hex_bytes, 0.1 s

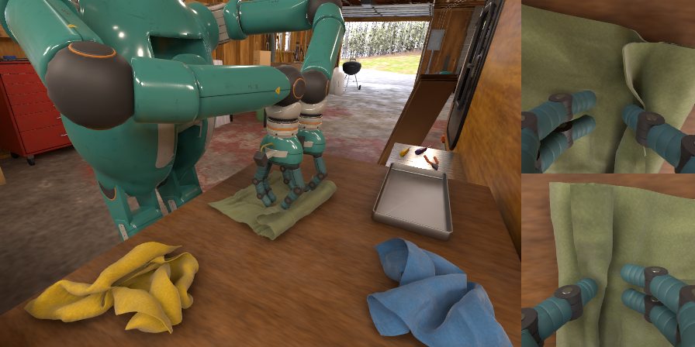R 46 296 521, 0 100 0, -85 0 52, 19, tips 0 -18 145, 12 18 147, -12 19 146. L 112 308 621, 0 100 -1, 85 0 -52, 21, tips 0 20 146, 12 -18 147, -12 -18 146. Base. Camera 1138, 1 41 91, 100 -3 0

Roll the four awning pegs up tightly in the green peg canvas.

7FB801804800800800C618007F0802800800800800800800800800800800800800D358007F57F0800800800800800800800800800
